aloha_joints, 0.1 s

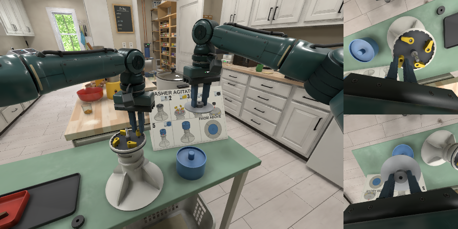R joints 117 33 -99 69 110 -103 26, 536 -227 308, -1 1 -100, -17 99 1, 31. L joints 113 1 -106 57 117 -91 30, 531 -15 241, -1 0 -100, 38 92 0, 14. Torso joints 376. Base. Camera 117 -23 502, 86 -22 -47, -25 -97 0
[1.970, 0.011, -1.843, 0.989, 2.050, -1.587, 0.532, 0.13, 2.042, 0.583, -1.734, 1.204, 1.913, -1.806, 0.458, 0.28, 0.376, 0.000, 0.000, 0.000]

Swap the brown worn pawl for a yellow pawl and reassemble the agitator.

[1.956, 0.014, -1.847, 1.003, 2.038, -1.570, 0.539, 0.00, 2.042, 0.583, -1.734, 1.204, 1.913, -1.807, 0.458, 0.00, 0.376, 0.000, 0.000, 0.000]
